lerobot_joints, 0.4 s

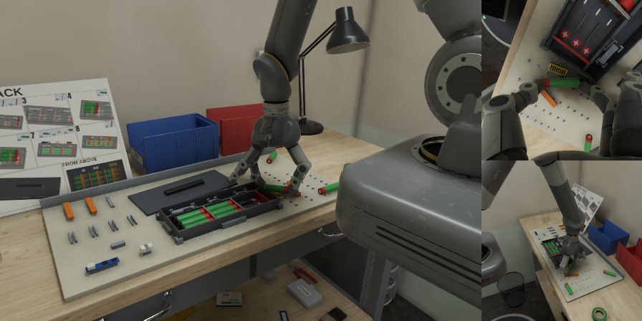R joints 8 33 1 124 -12 30 -36, 474 -65 42, -5 -2 -100, 91 42 -6, 61, tips 0 -44 176, 30 112 167, 0 40 178, -30 113 167. Torso joints 834. Base. Camera -79 515 436, 71 -59 -39, -64 -77 1
{"j1.pos": 8.4, "j2.pos": 32.6, "j3.pos": 0.6, "j4.pos": 124.2, "j5.pos": -12.3, "j6.pos": 30.3, "j7.pos": -36.2, "grip.pos": 40, "thumb_x.pos": 0.0, "thumb_y.pos": -43.6, "thumb_z.pos": 175.6, "index_x.pos": 30.3, "index_y.pos": 112.2, "index_z.pos": 167.3, "middle_x.pos": 0.0, "middle_y.pos": 40.4, "middle_z.pos": 177.8, "ring_x.pos": -30.3, "ring_y.pos": 113.1, "ring_z.pos": 166.7, "t1.pos": 834.4, "forward.pos": 0.0, "left.pos": 0.0, "turn_left.pos": 0.0}

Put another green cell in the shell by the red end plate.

{"j1.pos": 8.4, "j2.pos": 29.3, "j3.pos": 1.4, "j4.pos": 124.7, "j5.pos": -13.6, "j6.pos": 33.5, "j7.pos": -38.5, "grip.pos": 30, "thumb_x.pos": 0.0, "thumb_y.pos": -37.8, "thumb_z.pos": 174.6, "index_x.pos": 30.3, "index_y.pos": 108.8, "index_z.pos": 169.8, "middle_x.pos": 0.0, "middle_y.pos": 31.5, "middle_z.pos": 176.3, "ring_x.pos": -30.3, "ring_y.pos": 106.6, "ring_z.pos": 170.9, "t1.pos": 834.4, "forward.pos": 0.2, "left.pos": 0.0, "turn_left.pos": 0.0}
